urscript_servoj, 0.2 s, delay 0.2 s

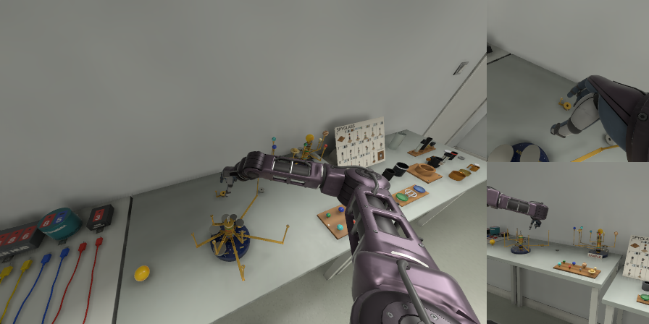R joints 68 52 -76 105 55 -52 67, 552 -130 171, 0 38 -93, 100 -2 -1, 40, tips 13 3 105, 13 75 105, 5 36 62, -8 34 55, -18 33 50. Torso joints 704. Base. Camera 130 -35 636, 72 -29 -63, -38 -93 0
servoj([1.1876, 0.9121, -1.3330, 1.8260, 0.9630, -0.9130, 1.1680])
rq_move(129)
set_thumb([0.013, 0.003, 0.105])
set_index([0.013, 0.075, 0.105])
set_middle([0.005, 0.036, 0.062])
set_ring([-0.008, 0.034, 0.055])
set_little([-0.018, 0.033, 0.050])
set_torso([0.704])
set_base([0.000, 0.000, 0.0000])

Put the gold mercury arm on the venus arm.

servoj([1.1332, 0.6912, -1.3190, 1.3955, 0.8424, -0.8370, 1.2137])
set_thumb([0.013, 0.003, 0.104])
set_middle([0.005, 0.036, 0.061])
set_base([0.000, 0.000, -0.0001])
